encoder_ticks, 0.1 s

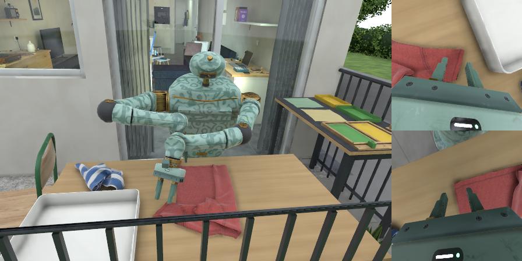R joints 117 39 -103 140 -111 90 -109, 342 -121 834, -10 5 -99, 0 100 5, 46. L joints 99 -14 -87 62 80 -85 76, 616 -179 839, 49 -21 -84, -47 -88 -5, 43. Torso joints 176. Base. Camera 1322 -114 1461, -90 6 -43, 4 100 4
3380,2494,875,3637,782,3076,811,46,3179,1888,1055,2757,2954,1078,2914,43,176,0,0,2048

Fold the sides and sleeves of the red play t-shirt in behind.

3378,2492,874,3636,780,3075,813,46,3178,1887,1054,2755,2953,1080,2913,43,176,0,0,2048
